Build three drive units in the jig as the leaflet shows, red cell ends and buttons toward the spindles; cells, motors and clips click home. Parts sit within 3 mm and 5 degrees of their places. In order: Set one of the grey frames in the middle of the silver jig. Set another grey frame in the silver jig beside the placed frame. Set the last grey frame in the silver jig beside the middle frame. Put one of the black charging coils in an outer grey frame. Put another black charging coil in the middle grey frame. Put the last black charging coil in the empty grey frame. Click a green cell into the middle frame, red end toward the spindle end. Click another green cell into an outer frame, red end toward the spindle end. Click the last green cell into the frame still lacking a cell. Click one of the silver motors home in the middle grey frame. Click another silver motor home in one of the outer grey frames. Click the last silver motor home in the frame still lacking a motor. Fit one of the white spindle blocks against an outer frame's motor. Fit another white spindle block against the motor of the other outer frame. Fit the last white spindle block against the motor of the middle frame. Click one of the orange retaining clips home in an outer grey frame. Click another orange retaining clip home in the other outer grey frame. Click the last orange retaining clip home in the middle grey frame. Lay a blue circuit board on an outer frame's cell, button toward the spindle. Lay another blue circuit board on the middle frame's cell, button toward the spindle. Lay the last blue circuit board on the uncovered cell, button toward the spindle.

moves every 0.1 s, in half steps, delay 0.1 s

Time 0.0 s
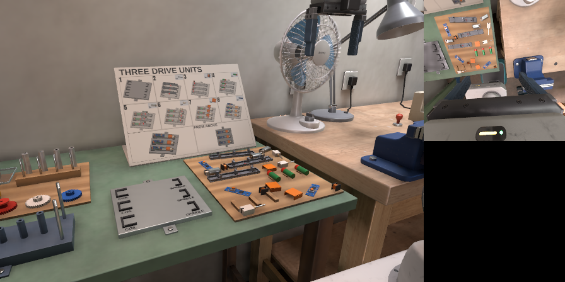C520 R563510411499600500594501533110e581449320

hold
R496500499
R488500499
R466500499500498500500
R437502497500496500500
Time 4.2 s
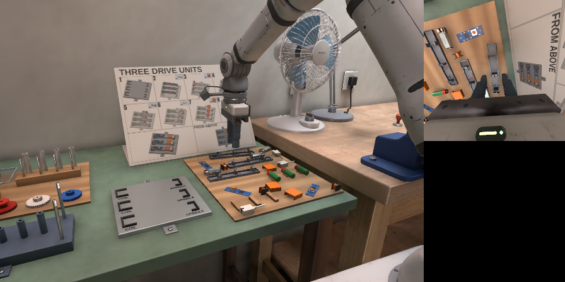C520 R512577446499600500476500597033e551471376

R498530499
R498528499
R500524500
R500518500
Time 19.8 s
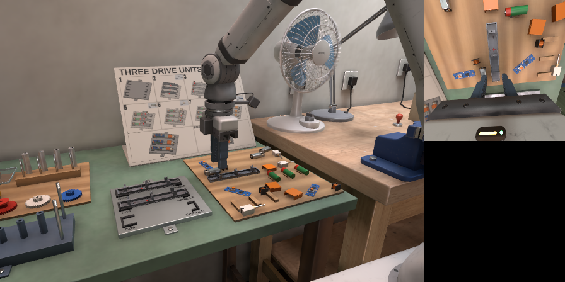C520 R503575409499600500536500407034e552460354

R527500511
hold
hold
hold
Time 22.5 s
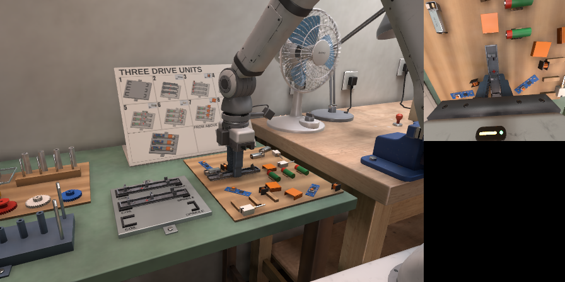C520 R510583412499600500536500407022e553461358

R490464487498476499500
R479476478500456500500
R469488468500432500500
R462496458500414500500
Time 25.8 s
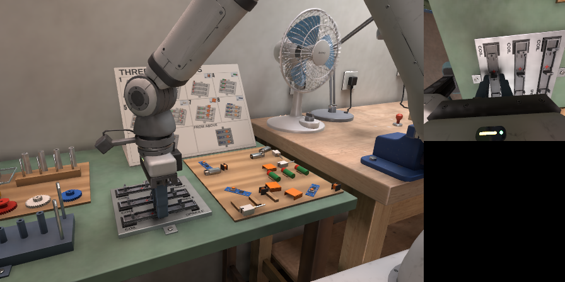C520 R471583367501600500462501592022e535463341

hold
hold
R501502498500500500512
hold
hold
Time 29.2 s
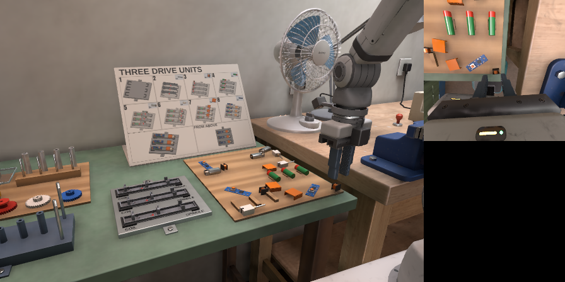C520 R569575392499600500588501547029e580449329

hold
hold
R500508503
R499518507
R499524507
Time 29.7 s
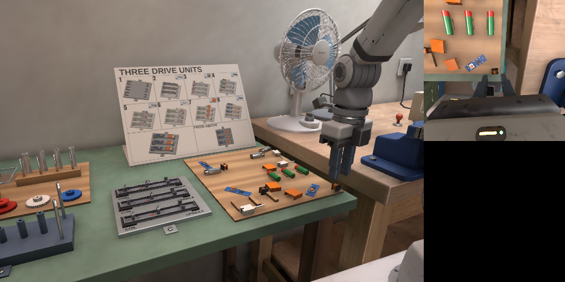C520 R569576393500600500588500547029e580449330

R502526504500498500500
R502522501
R500518500
R499512502
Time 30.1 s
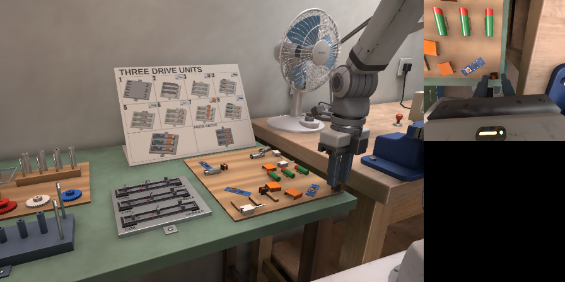C520 R569581394500600500588500548029e579450336

R500506500
R500502500
hold
R500500500500500500471
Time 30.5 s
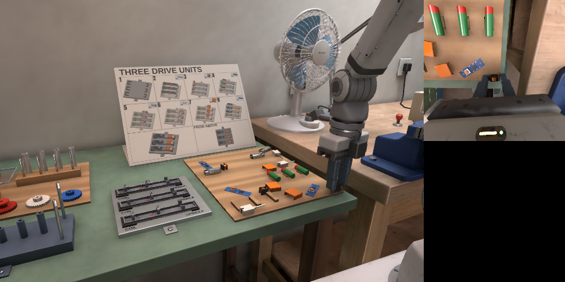C520 R569583394500600500588500548029e579451338

hold
hold
hold
hold
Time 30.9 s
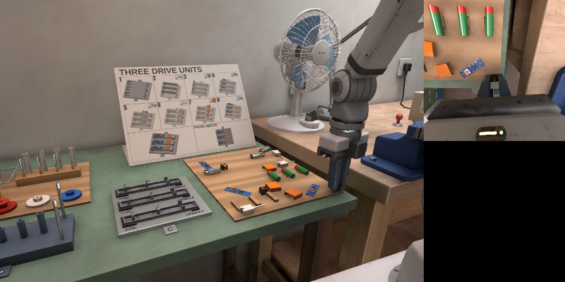C520 R569583394500600500588500548017e579451338

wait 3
R500492500
R500482500
R496466499
R487458497500496500500
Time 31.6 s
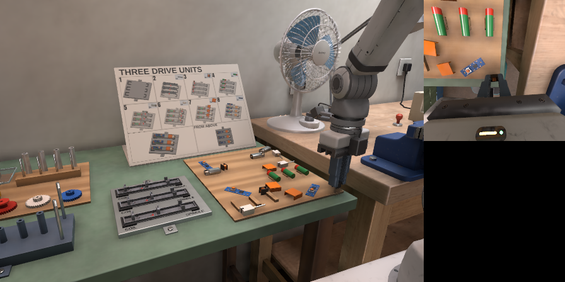C520 R569580394500600500588500548017e579450336

R463464489502486501500
R433478481502474501500
R401490471502464501500
R379498467502456501500
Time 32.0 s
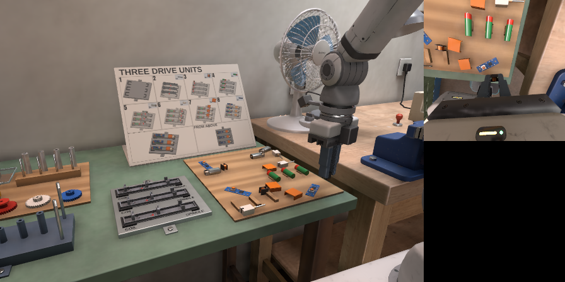C520 R559574391500600501581499559017e579449328

R369500464503452502500
R364502463503450502500
R363502462503450502500
R363500462503450502500
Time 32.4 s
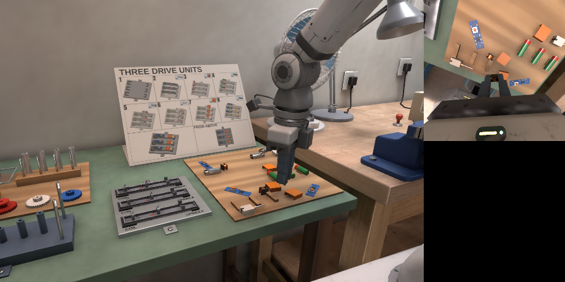C520 R531574383500600504555497583017e575450329

R365500461503450502500
R365500461502450501500
R363502462503450500500
R363502462503448500500
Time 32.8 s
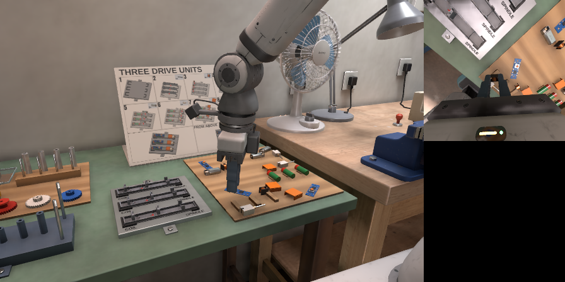C520 R500574374498600506518494598017e559452334

R364500463503448500500
R364500463504450501500
R367502463504452501500
R376502464504456498500
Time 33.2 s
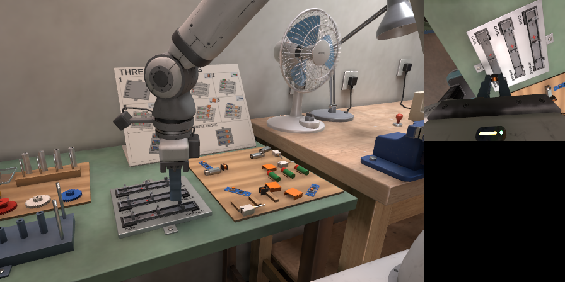C520 R475574366497600508485492599017e547456335

R402506472504464498500
R432510483503474500500
R466510491502486501500
R487510497
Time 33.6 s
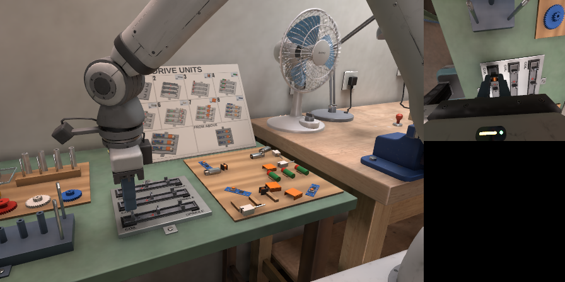C520 R457575361496599509463490592017e533463335

hold
hold
R500500500
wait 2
R501504498
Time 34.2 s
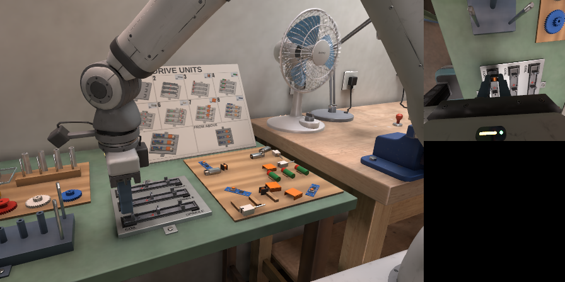C520 R456576361496599510462489592017e531464335

R501508498
R501510498
R501510498
R503510500
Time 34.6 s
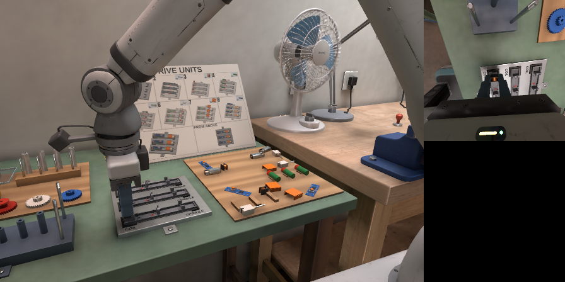C520 R456578361496599510462490592017e531464335

R502510501
R502508501
R500508500
R501504498
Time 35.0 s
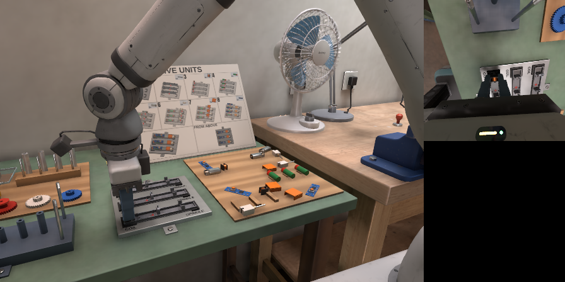C520 R456580361496599510462489592017e530465335

R501502498497498500500
R501502498492498497500
R500506500486500495500
R499508502486500495500
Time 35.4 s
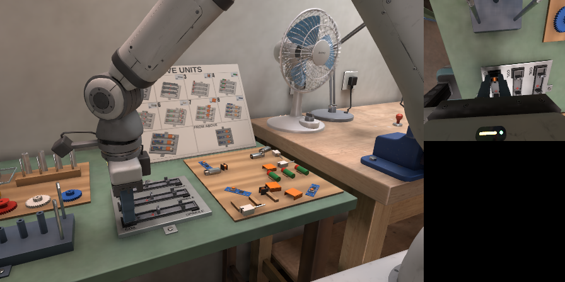C520 R456581360497600506461493592017e529465336

R499506502488500496500
hold
hold
hold
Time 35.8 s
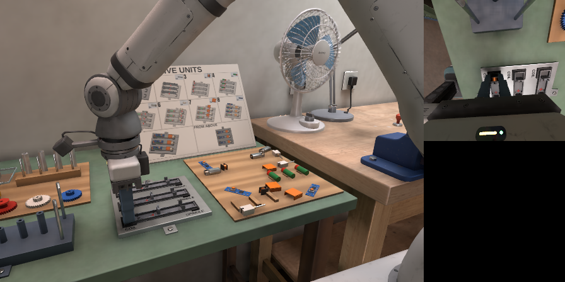C520 R456581361500600499461501592017e527467339

R501502498500500500512
hold
hold
hold
hold
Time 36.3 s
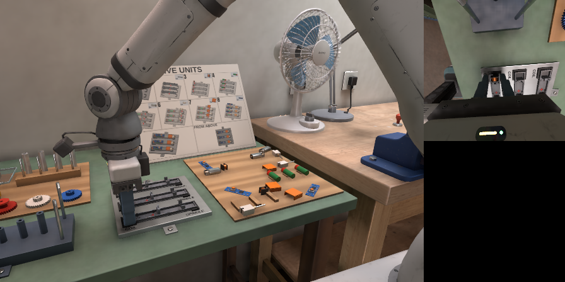C520 R456582361500600499461501592029e527467339

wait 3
R500492500
R500484500
R503474502500498500500
R511468506500494500494
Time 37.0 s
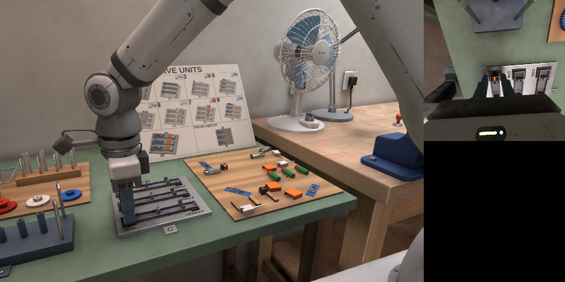C520 R456580361500600499461501592029e528466338

R534476511500480500500
R560488521500466500500
R588494533500450500500
R609498539501436498500
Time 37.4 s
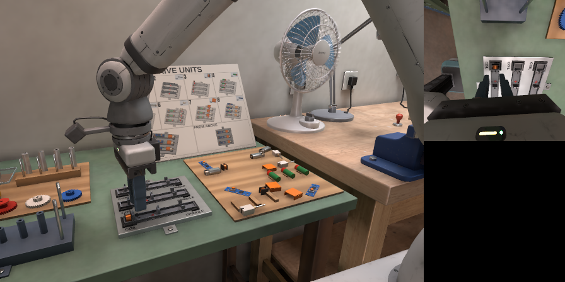C520 R463576363499600499449500586023e534463338

R621500543501430498500
R624500543500428500500
R624498543500426500500
R624498543501426498500
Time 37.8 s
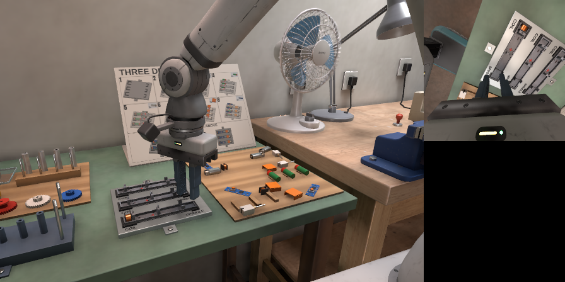C520 R491575373499600499411500546023e553455338

R623500544501428498500
R620500545501430498500
R607500538501438498500
R588500530501448498500
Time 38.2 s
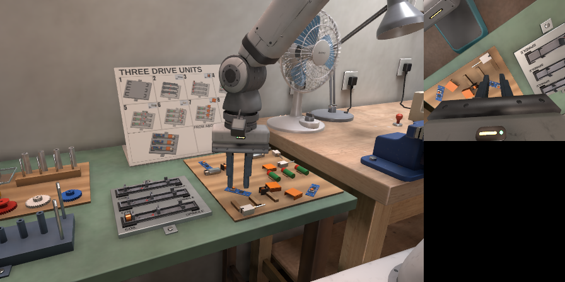C520 R513575382499600499400499501023e563452337

R555500520501466498500
R529500512501482498500
R509500505
hold
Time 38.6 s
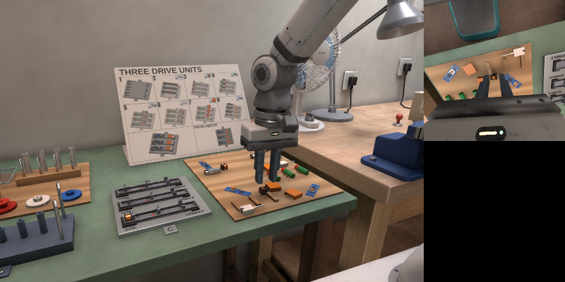C520 R526575386499600500403499474023e569451336

hold
R501508498
R501518496
R501524496500498500500
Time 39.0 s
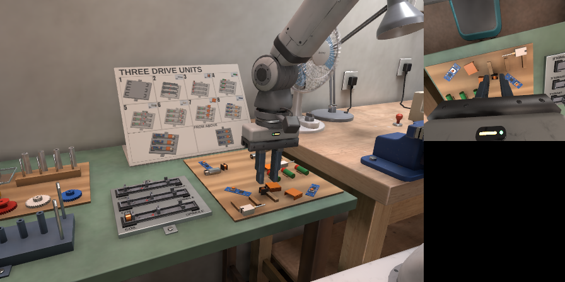C520 R526576386500600500404499474023e569451336

R500526497
R500522500
R500518500
R500512503
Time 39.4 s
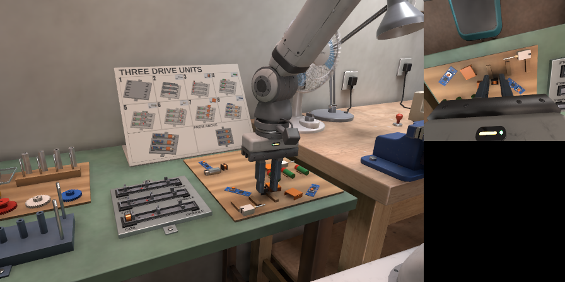C520 R526582386500600500404500473023e565452340

R498506506
R496502512
R496500515
R497500513
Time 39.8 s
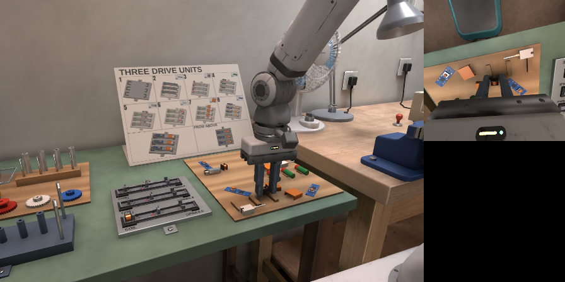C520 R526583387500600500404500473023e564453341

R497500508
R498500503
hold
R500500500500500500477
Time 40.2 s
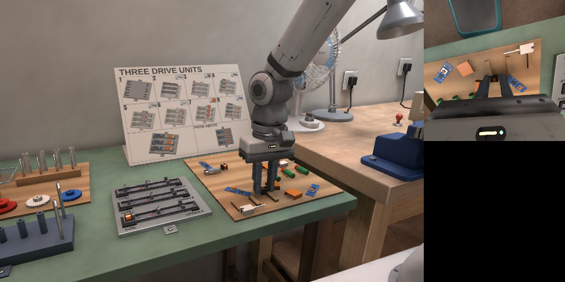C520 R525583389500600500404500473023e564453343

hold
hold
hold
hold
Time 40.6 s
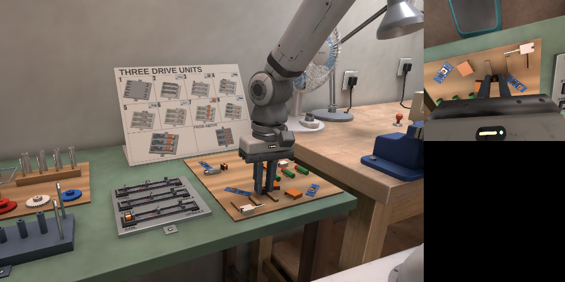C520 R525583389500600500404500473017e564453343

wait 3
R500492500
R500480500
R496466499500502500500
R487456497500508500500
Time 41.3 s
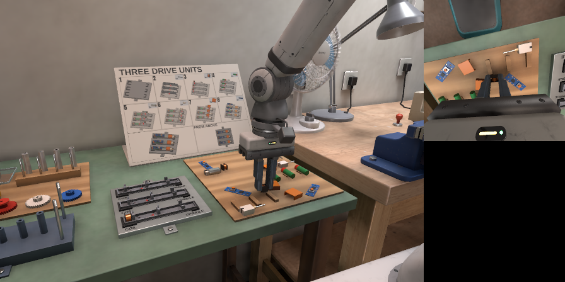C520 R525580389500600500404500473017e565453341

R458464493500524500500
R427480486502540501500
R393494481503558502500
R372498476505570504500
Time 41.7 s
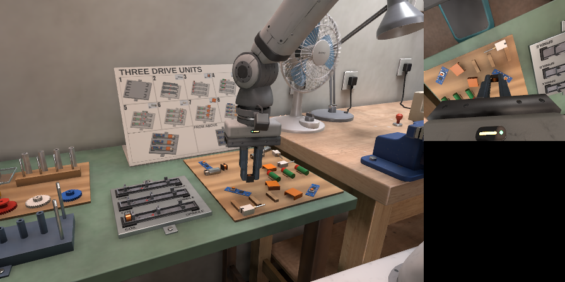C520 R514574387500600501400500494017e564452338

R361500473504576505500
R358500474504576508500
R358500474504578508500
R360500472504578508500
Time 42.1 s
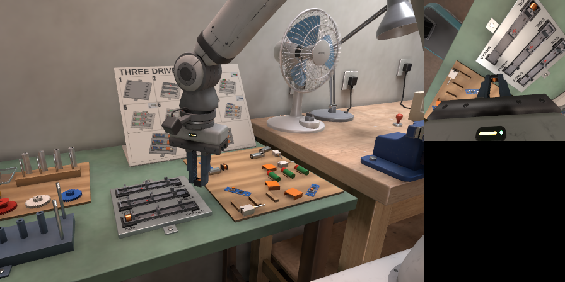C520 R485574381498600505412496548017e550456341

R363500475503576510500
R372502476503570510500
R396504480501556508500
R427508486501540506500
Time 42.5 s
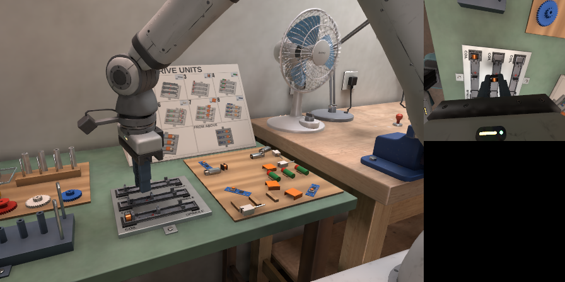C520 R455574375497600509452491587017e530466341

R461510495499522504500
R486510499500508503500
hold
hold
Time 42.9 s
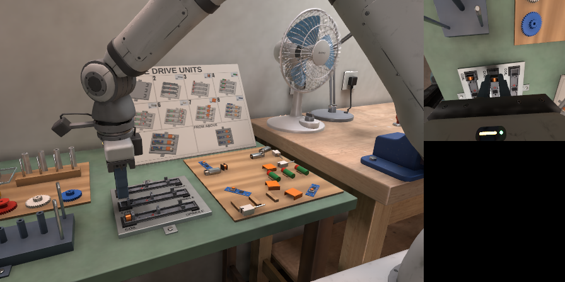C520 R450576374496599509461490592017e526468341

R500500500
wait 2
R500504500
R500508500
R500510500
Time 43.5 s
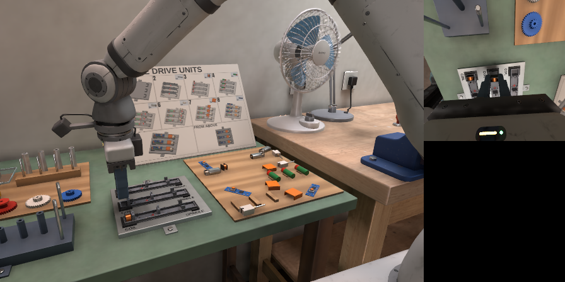C520 R450577374496599509461490592017e526468342

R500510500
R500512500
R502510501
R502508501
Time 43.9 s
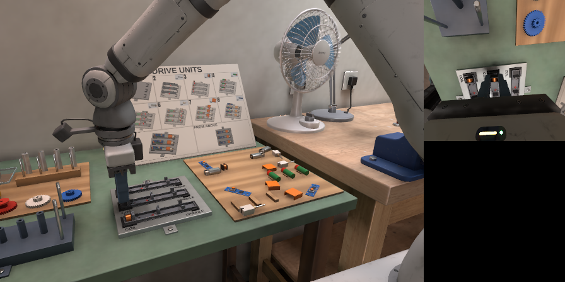C520 R450579374496599509461490592017e525469342

R503506500
R501506498
R500502497498500499500
R500502500492500497500
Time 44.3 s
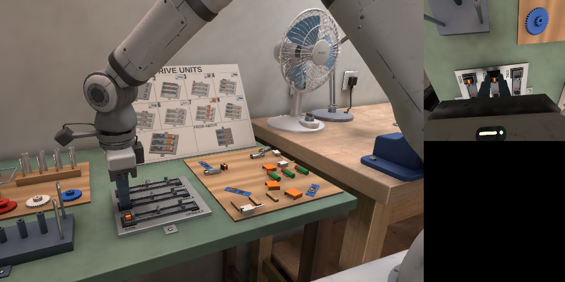C520 R450580374496599509461490592017e525469342

R500506500486500495500
R499506502486500495500
R499506502490500497500
R500504500494500498500
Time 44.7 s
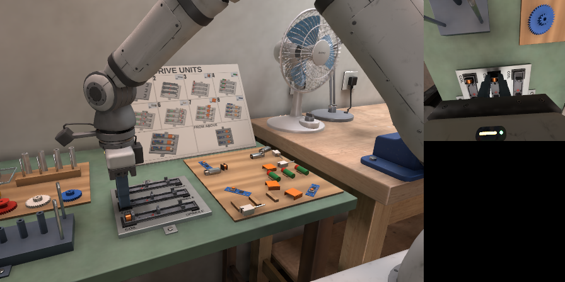C520 R450581374499600502461498592017e523471344

hold
hold
R500502500500500500512
hold
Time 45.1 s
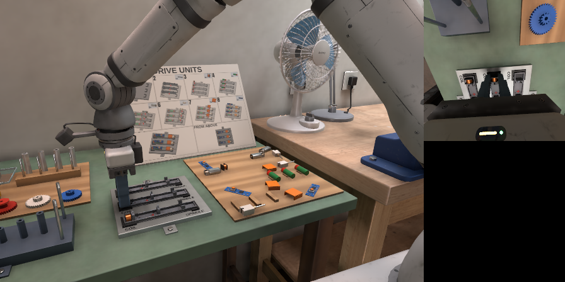C520 R450582374500600499461501592017e522472345

hold
hold
hold
hold
R500492500
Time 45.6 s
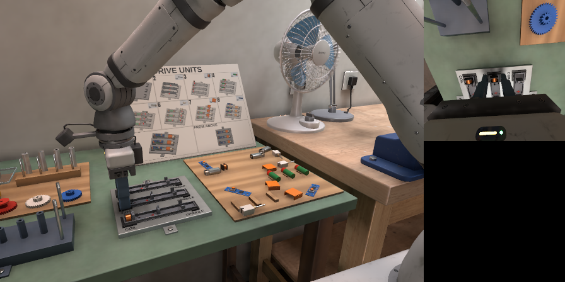C520 R450582374500600499461501592029e522472345

R500486500
R503474502
R508468506
R527474521500498500500
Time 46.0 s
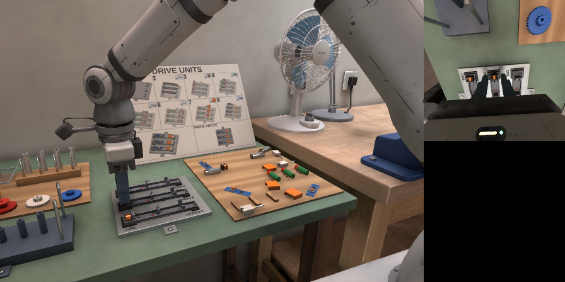C520 R451577375500600499461501592029e524470345

R546488538500496500500
R567496560500494500500
R585498573501494498500
R594498581501492498500
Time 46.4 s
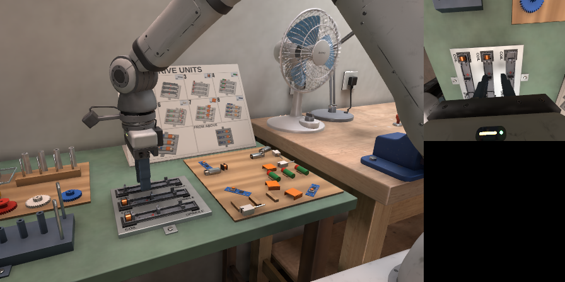C520 R461576384499600499458501591029e530468347

R598500583500492500500
R598500583500492500500
R598500583501492498500
R596498582501492498500
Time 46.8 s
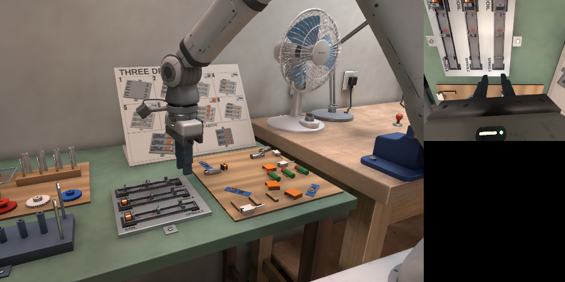C520 R484575404499600499452500588029e542464355

R594500581501492498500
R583500572500492500500
R567500557500494500500
R543498536
